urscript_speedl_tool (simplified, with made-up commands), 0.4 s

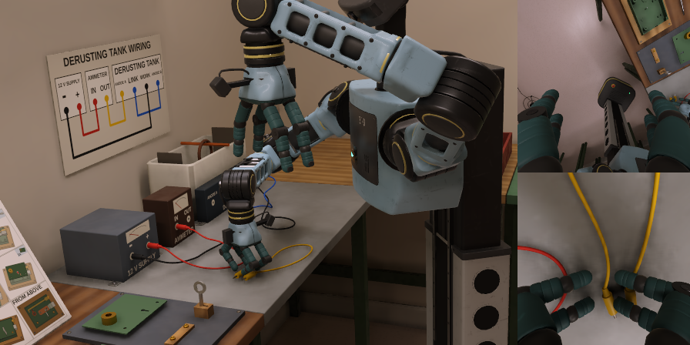R -77 667 1498, 0 100 0, 62 0 -79, 23, tips 19 -20 109, 19 19 109, -19 19 109, -19 -19 109. L 1 256 1009, 0 100 0, -55 0 83, 112, tips 19 66 131, 19 -66 131, -19 -66 131, -19 66 131. Base. Camera 664, -2 27 96, 100 7 0

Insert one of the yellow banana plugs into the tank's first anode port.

right: speedl(in_tool([-0.004, -0.016, 0.010, 0.00, 0.00, 0.00]), a=5)
right: rq_move(203)
right: set_thumb([0.000, 0.000, 0.000])
right: set_index([0.000, 0.000, 0.000])
right: set_middle([0.000, 0.000, 0.000])
right: set_ring([0.000, 0.000, 0.000])
left: speedl(in_tool([0.001, -0.001, 0.000, 0.00, 0.00, 0.00]), a=5)
left: rq_move(0)
left: set_thumb([0.000, 0.000, 0.000])
left: set_index([0.000, 0.000, 0.000])
left: set_middle([0.000, 0.000, 0.000])
left: set_ring([0.000, 0.000, 0.000])
set_base([0.000, 0.000, 0.000])
